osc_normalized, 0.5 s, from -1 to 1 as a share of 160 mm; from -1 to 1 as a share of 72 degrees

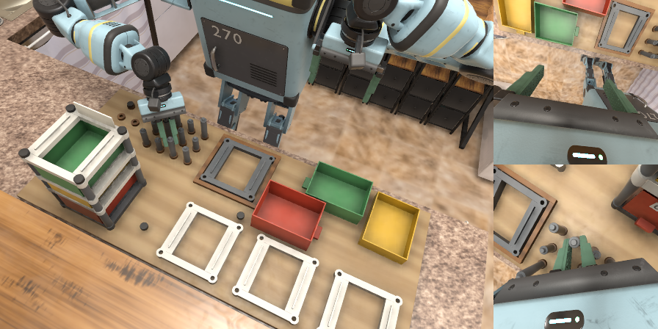R 402 -64 81, 32 33 -89, 72 -70 0, 17. L 257 301 328, 0 0 -100, 0 -100 0, 110. Base. Camera 851 343 845, -52 -21 -83, -44 90 5

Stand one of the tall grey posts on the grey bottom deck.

[0.011, 0.104, 0.418, 0.003, -0.004, 0.032, 1.00, 0.000, 0.000, 0.000, 0.000, 0.000, 0.000, -1.00, 0.000, 0.000, 0.000]
